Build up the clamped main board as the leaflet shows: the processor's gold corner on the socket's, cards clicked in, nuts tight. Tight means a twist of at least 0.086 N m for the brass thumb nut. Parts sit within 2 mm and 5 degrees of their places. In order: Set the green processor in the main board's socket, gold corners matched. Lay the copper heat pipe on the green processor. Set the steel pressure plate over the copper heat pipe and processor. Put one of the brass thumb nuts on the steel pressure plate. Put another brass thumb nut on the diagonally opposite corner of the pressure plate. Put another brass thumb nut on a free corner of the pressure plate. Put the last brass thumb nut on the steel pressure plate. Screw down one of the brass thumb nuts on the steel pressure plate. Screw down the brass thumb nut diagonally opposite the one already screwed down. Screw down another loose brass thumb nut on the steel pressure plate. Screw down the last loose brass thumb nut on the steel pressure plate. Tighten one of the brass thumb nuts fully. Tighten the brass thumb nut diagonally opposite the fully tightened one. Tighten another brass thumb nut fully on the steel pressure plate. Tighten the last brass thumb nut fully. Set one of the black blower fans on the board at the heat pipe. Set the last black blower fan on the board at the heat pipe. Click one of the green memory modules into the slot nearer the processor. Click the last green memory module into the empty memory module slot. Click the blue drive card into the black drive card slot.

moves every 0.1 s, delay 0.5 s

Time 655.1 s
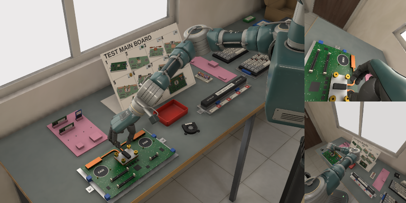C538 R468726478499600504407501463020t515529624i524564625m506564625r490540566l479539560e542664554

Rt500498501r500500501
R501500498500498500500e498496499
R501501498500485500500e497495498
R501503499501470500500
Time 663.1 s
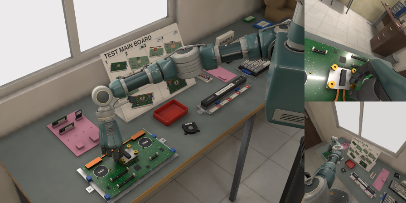C538 R463733474496599511528511405009t514534625i524557626m506558626r490540566l479539560e529665517

R500499499499539500500r500500497l500500498
R500499499500538500500t502509497i499495499m500494498r500500497l500500498e503498508
R500499499500538500500t502508498i499496499m500495499l500500498e506515503
R499499500500543501500t502509497i498495498m499495498r500501497l500501498e510532497
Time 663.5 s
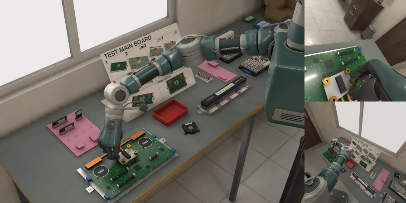C538 R463734474501599511469511405006t514537624i524558625m506559625r490540563l479539557e533665536

R499499501500550501500t502511496i498494498m499494497l500501498e508533489
R499499502501555500500t502512496
R499499502501556500500m500496498r500501499l500501499
R499499502501557501500l500501499
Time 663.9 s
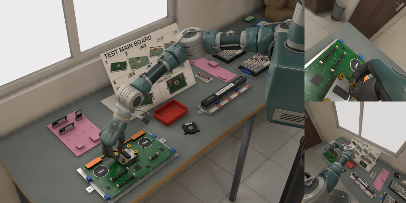C538 R463734474505600508424509435006t515537624i524558625m506558625r490540559l479540554e535661544

R499500502501557501500m500498499r500502499e490506459
R500500502501557500500e487497455
R500500502501557500500e487490452
R501500502501557500500e487484450
